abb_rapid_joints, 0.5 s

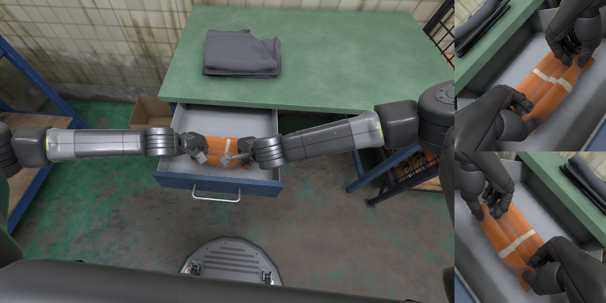R joints 88 22 -120 109 34 -55 95, 421 -10 734, -9 3 -100, 94 34 -7, 0, tips 17 44 123, 17 61 126, 2 56 124, -12 50 121, -27 55 110. L joints 69 50 -98 116 33 -53 66, 421 141 733, -9 -2 -100, -94 35 7, 5, tips 18 -46 123, 22 -67 126, 4 -65 125, -12 -56 120, -28 -62 109. Torso joints 251. Base. Head 6 54. Camera 102 8 1324, 51 6 -86, 10 -99 -1
T_ROB_R: MoveAbsJ [88.3,21.8,-120.4,109.0,34.0,-55.1,95.4], vmax, fine, tool0;
T_ROB_R: g_MoveTo 0.0;
T_ROB_R: Set_thumb [17.3,43.8,123.0];
T_ROB_R: Set_index [16.9,61.1,125.9];
T_ROB_R: Set_middle [2.2,56.3,124.2];
T_ROB_R: Set_ring [-12.1,50.2,120.9];
T_ROB_R: Set_little [-27.4,54.5,109.6];
T_ROB_L: MoveAbsJ [69.2,50.1,-98.1,116.1,32.8,-53.3,65.8], vmax, fine, tool0;
T_ROB_L: g_MoveTo 5.0;
T_ROB_L: Set_thumb [18.5,-46.1,123.0];
T_ROB_L: Set_index [22.1,-66.7,125.6];
T_ROB_L: Set_middle [3.9,-65.4,124.8];
T_ROB_L: Set_ring [-11.8,-56.2,120.0];
T_ROB_L: Set_little [-27.9,-61.9,109.4];
Set_torso [251.1];
Set_base [0.0,0.0,0.0];
Set_head [5.7,54.3];

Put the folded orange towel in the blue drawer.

T_ROB_R: MoveAbsJ [89.8,21.7,-120.2,107.3,43.3,-51.8,90.5], vmax, fine, tool0;
T_ROB_R: g_MoveTo 0.3;
T_ROB_R: Set_thumb [20.2,76.8,103.8];
T_ROB_R: Set_index [19.5,37.2,116.2];
T_ROB_R: Set_middle [4.1,47.8,120.4];
T_ROB_R: Set_ring [-12.2,50.5,121.0];
T_ROB_R: Set_little [-27.3,54.5,109.6];
T_ROB_L: MoveAbsJ [71.8,49.2,-98.5,114.3,42.7,-54.1,61.4], vmax, fine, tool0;
T_ROB_L: g_MoveTo 0.0;
T_ROB_L: Set_thumb [20.3,-78.0,103.7];
T_ROB_L: Set_index [20.5,-44.9,118.0];
T_ROB_L: Set_middle [4.1,-54.2,120.7];
T_ROB_L: Set_ring [-11.5,-56.2,120.3];
T_ROB_L: Set_little [-27.9,-61.8,109.4];
